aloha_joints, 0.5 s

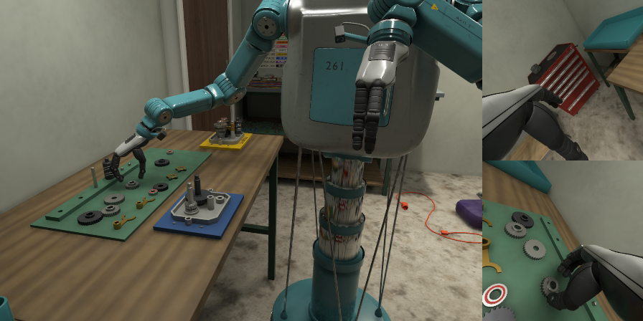R joints -25 35 32 96 21 -55 37, 277 -620 47, 1 -1 -100, 63 -78 1, 43, tips 15 19 124, 24 77 125, 6 76 125. L joints 63 18 -54 115 32 -111 63, 468 66 316, 0 0 -100, -100 0 0, 96, tips 15 12 123, 21 -106 124, 4 -106 125. Torso joints 420. Base. Camera 1014 95 471, -85 -38 -37, -40 91 -2
[1.103, 0.322, -0.948, 2.003, 0.550, -1.938, 1.101, 1.00, 0.015, 0.012, 0.123, 0.021, -0.106, 0.124, 0.004, -0.106, 0.125, -0.438, 0.610, 0.556, 1.675, 0.373, -0.952, 0.644, 0.45, 0.015, 0.019, 0.124, 0.024, 0.077, 0.125, 0.006, 0.076, 0.125, 0.420, 0.000, 0.000, 0.000]

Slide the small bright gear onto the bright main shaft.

[1.103, 0.322, -0.948, 2.004, 0.550, -1.938, 1.101, 1.00, 0.015, 0.012, 0.123, 0.021, -0.106, 0.124, 0.004, -0.106, 0.125, -0.404, 0.586, 0.516, 1.602, 0.340, -0.888, 0.637, 0.49, 0.015, 0.016, 0.124, 0.024, 0.078, 0.126, 0.006, 0.078, 0.125, 0.420, 0.000, 0.000, 0.000]
